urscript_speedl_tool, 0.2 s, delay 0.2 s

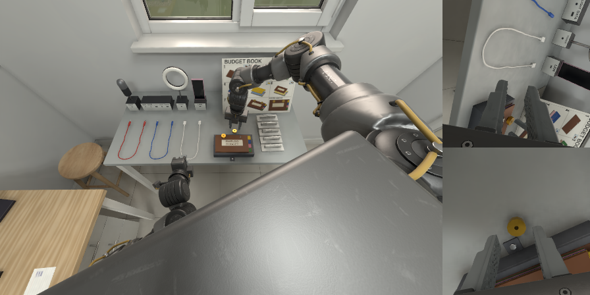R 76 677 531, 0 100 0, 97 0 -24, 38. L -157 599 289, -7 58 81, -8 -82 57, 21. Base. Camera 729, 0 86 51, 100 0 0

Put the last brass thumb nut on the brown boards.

speedl(in_tool([0.001, 0.000, 0.051, 0.00, 0.00, 0.00]), a=5) # right
rq_move(166) # right
speedl(in_tool([0.000, 0.000, 0.000, 0.00, 0.00, 0.00]), a=5) # left
rq_move(206) # left
set_base([0.000, 0.000, 0.00])
